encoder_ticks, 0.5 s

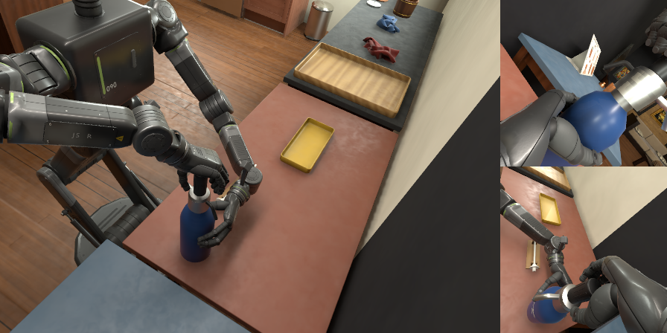R joints 137 47 -136 116 111 -34 5, 433 -150 309, 0 0 -100, 65 76 1, 47, tips 15 16 124, 21 78 126, 4 77 125, -13 78 121, -28 80 110. L joints 42 7 -55 58 128 -54 -10, 432 -150 137, -64 -77 -8, -77 64 0, 85, tips 15 2 124, 21 -97 125, 4 -97 125, -13 -98 122, -29 -95 107. Torso joints 354. Base. Camera 691 -581 918, -22 65 -72, 87 47 15
3612,2585,497,3368,3316,1665,2102,47,15,16,124,21,78,126,4,77,125,-13,78,121,-28,80,110,2524,2126,1424,2703,3503,1438,1932,85,15,2,124,21,-97,125,4,-97,125,-13,-98,122,-29,-95,107,354,0,0,2048

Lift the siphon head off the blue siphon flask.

3696,2463,437,3465,2946,1574,2908,47,15,16,124,21,78,126,4,77,125,-13,78,121,-28,79,109,2525,2125,1423,2701,3504,1438,1934,69,16,-42,121,20,-74,127,4,-84,124,-13,-92,123,-29,-92,108,354,0,0,2048
